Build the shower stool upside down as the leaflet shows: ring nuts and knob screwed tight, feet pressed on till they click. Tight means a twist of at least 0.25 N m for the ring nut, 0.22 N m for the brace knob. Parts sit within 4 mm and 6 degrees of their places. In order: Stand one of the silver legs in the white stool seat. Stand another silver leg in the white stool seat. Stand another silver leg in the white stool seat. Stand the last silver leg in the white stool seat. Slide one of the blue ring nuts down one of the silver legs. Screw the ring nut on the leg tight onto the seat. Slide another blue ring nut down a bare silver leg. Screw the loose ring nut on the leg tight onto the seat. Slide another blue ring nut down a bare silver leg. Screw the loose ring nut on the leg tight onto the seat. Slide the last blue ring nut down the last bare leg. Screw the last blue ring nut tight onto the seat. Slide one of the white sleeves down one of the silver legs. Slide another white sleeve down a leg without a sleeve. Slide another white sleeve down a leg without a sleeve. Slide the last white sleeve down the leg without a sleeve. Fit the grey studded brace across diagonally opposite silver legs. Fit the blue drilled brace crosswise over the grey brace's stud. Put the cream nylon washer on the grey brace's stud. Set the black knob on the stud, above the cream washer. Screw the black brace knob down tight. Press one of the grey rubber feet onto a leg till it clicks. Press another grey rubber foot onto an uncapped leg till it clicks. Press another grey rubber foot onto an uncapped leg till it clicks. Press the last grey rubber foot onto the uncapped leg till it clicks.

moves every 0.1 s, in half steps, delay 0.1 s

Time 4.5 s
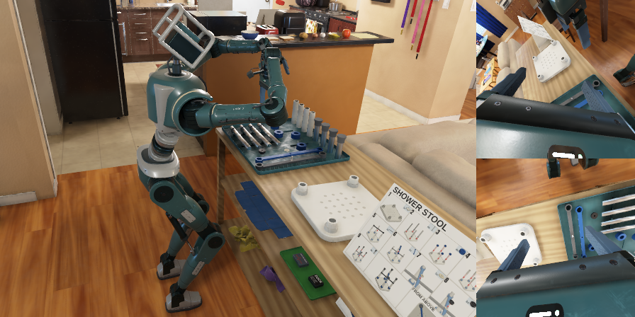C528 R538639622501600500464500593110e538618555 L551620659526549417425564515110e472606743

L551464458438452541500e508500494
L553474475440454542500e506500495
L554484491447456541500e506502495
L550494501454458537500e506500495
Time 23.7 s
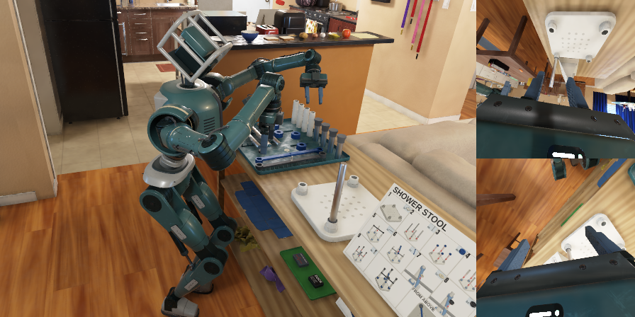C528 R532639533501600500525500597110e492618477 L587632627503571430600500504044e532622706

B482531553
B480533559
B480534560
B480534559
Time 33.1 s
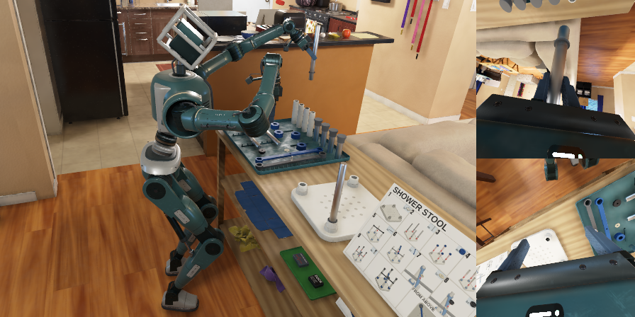C528 R537639596501600500490500599110e520618532 L606611737571570498503501600024e501608736

B505490476
B509482459
B511475445
B513470435
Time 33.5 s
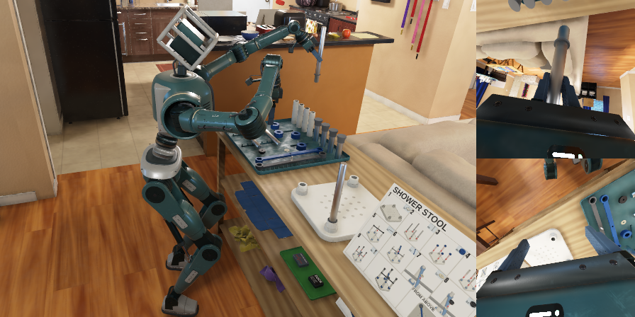C528 R537639587501600500496500600110e516618523 L614611724571570493509501600024e509608729

B513468430
B513468429
B512470433
B511474443
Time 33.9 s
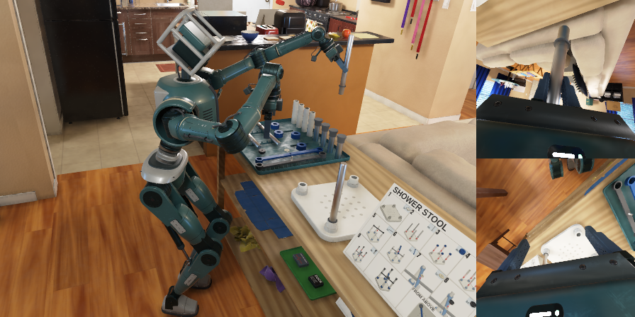C528 R533639556501600500515500599110e499618498 L636611675568571480528501596024e533608700

B509481458
B505489474
B503495487
B504496487
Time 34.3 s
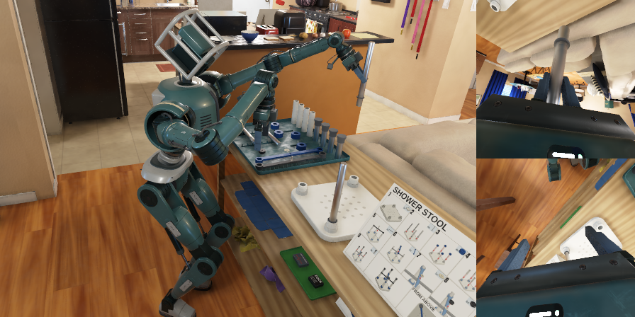C528 R526639535501600500528500596110e485618482 L644611639564571471541500591024e546608678

B509492475
B516486456
B521480442
B524477432
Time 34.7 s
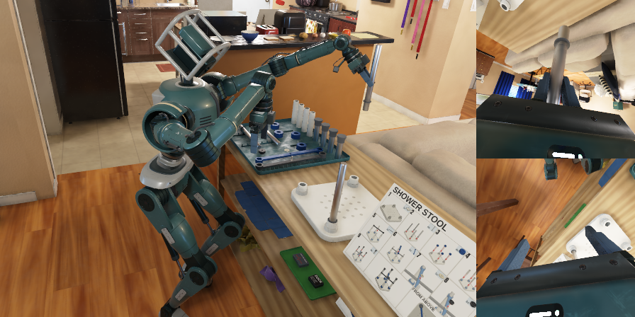C528 R524639527501600499535500594110e480618477 L648611623562570466547501588024e553608668

B525475428
B524476430
B523477434
B519482445
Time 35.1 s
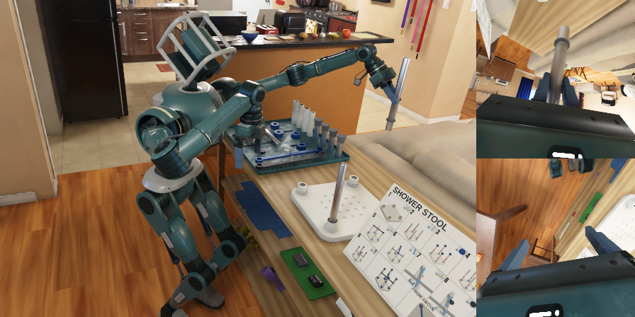C528 R513639501501600500553500585110e460618461 L654611570554571455564501577024e570608633

B514487460
B508493477
hold
hold
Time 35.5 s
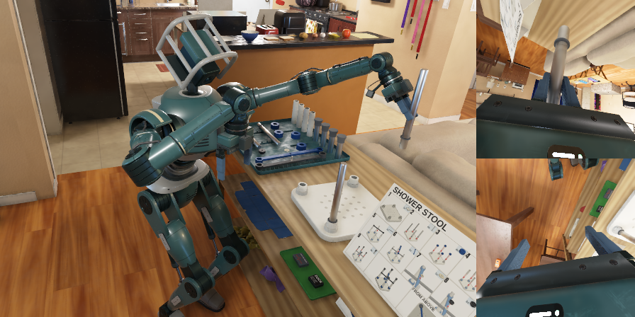C528 R503639485501600500563500578110e446618452 L652611536548571448573500568024e577608610

hold
hold
hold
hold
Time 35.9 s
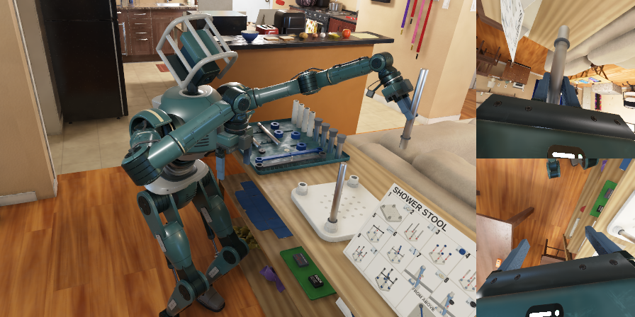C528 R504639486501600499563500578110e446618453 L653611537548571448573501569024e577608611

hold
L499540498
L500582496
L500608496
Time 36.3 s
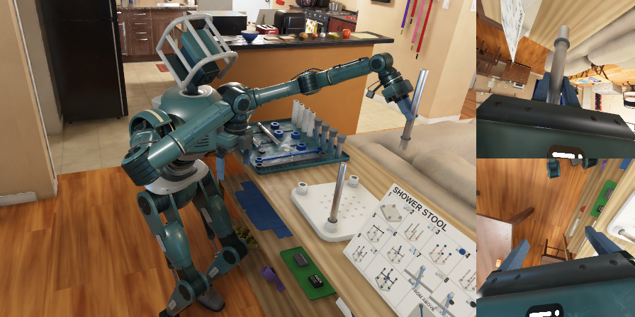C528 R504639486501600499563500578110e446618453 L652614537548571448573500569024e578609612

L500606496
L497602495e510542529
L497600495e507540523
L498602496e506538520
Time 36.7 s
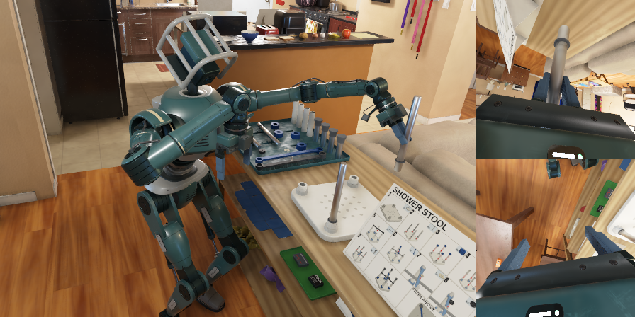C528 R504639486501600500563500578110e446618453 L653636536549570448573500569024e581620620

L498602496
L498600496
L500600496
L500604496502502499500
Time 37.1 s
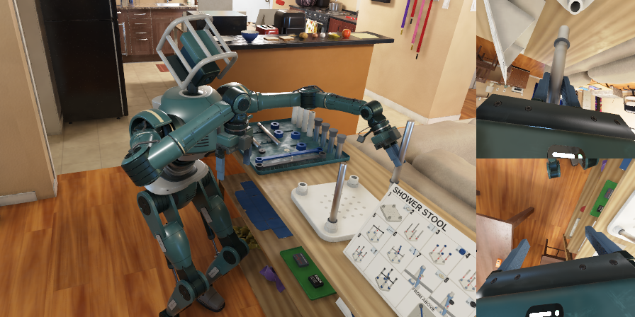C528 R504639486501600499563500578110e446618453 L652659534548570448573500569024e582631623

L498594496
L498560496
L499520498
hold
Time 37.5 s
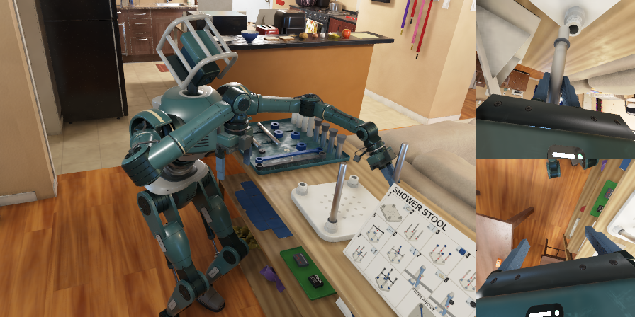C528 R504639486501600499563500578110e446618453 L653676533548571448573500568024e582636623

hold
hold
L520500512e501494497
L535502520498500501500
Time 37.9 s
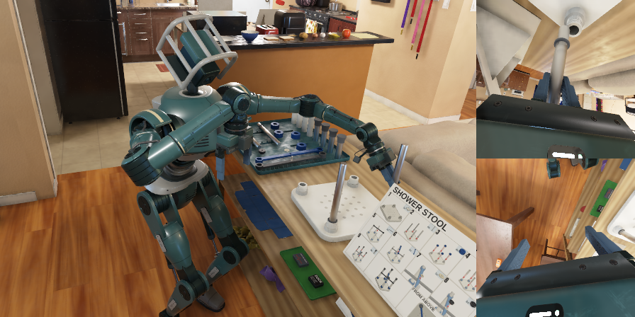C528 R504639486501600499563500578110e446618453 L652675533548571448573500568024e582636623

L531508516
L512514505
L501518502
L498520501
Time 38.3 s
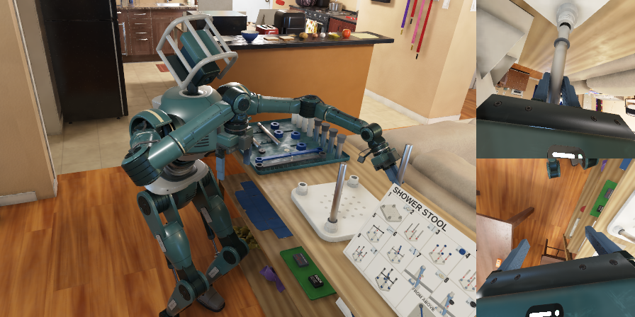C528 R504639486501600499563500578110e446618453 L658677536548571448573501568024e582637622

L498516501
L500506500
hold
hold
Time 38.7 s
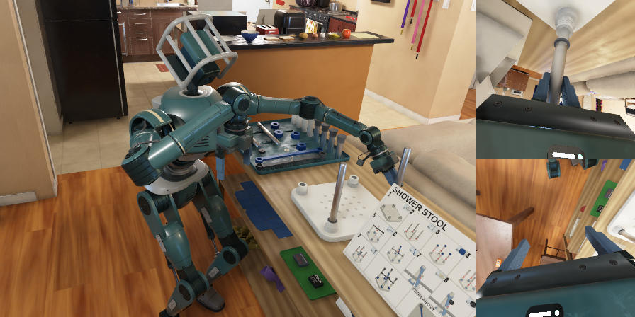C528 R504639486501600499563500578110e446618453 L658680536548570448573501568024e582638622

L500514500
L500530500
L500540500
L500536500500500500520
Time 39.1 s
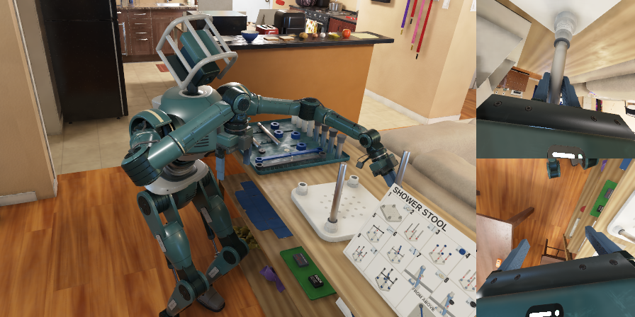C528 R504639486501600499563500578110e446618453 L658684536548571448573501568024e582639622

L500522500
hold
hold
hold
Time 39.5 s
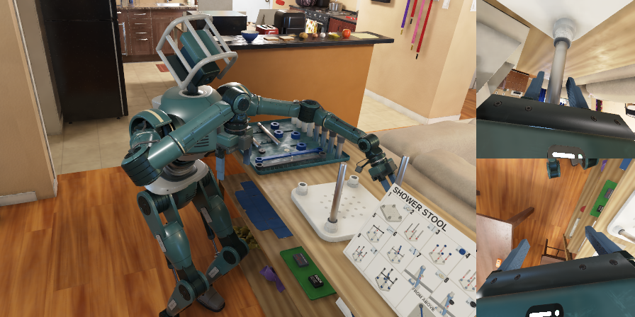C528 R504639486501600499563500578110e446618453 L658688536548571448573501568044e582642621

hold
hold
L480472522
L457444542
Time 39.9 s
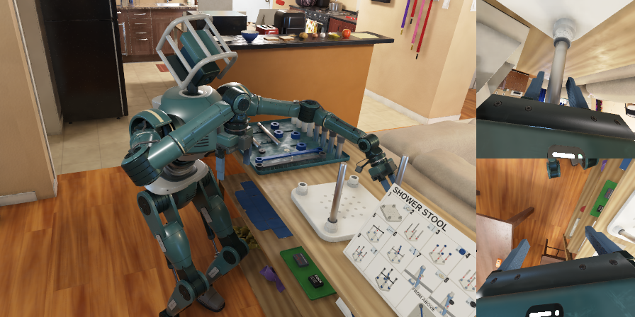C528 R504639486501600499563500578110e446618453 L657688536548571448573501568044e582642621

L439442556
L424460553501500502500e482472588
L415480548
L413492545
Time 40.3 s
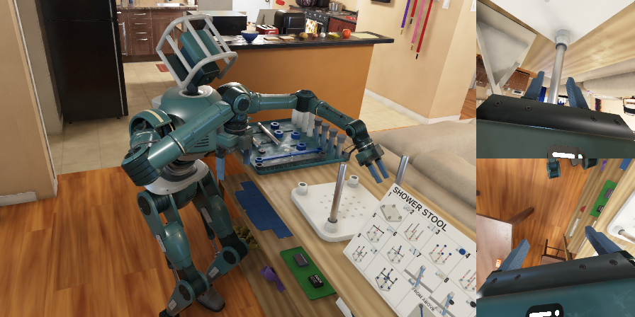C528 R504639486500600500563500578110e446618453 L642677548548571448573500568044e578635642

L442500527
L476502510
hold
L500502500
